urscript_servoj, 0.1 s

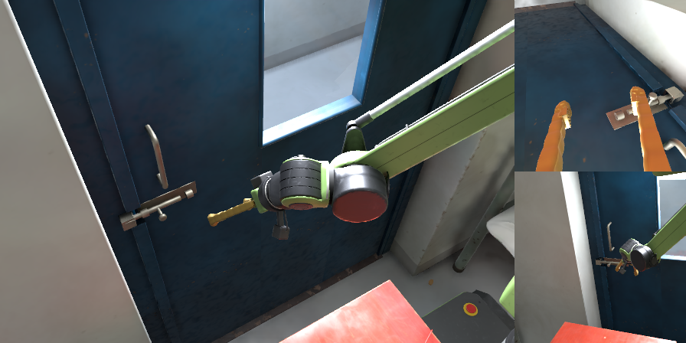R joints -58 31 136 -21 57 60, 539 648 978, 53 30 -79, -16 95 26, 84. Torso joints 263. Camera -49 921 1906, 55 -31 -77, -50 -87 0
servoj([-1.0148, 0.5364, 2.3822, -0.3699, 0.9951, 1.0435])
rq_move(32)
set_torso([0.263])

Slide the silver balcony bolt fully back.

servoj([-1.1022, 0.6102, 2.3850, -0.6068, 1.0108, 1.2095])
rq_move(61)
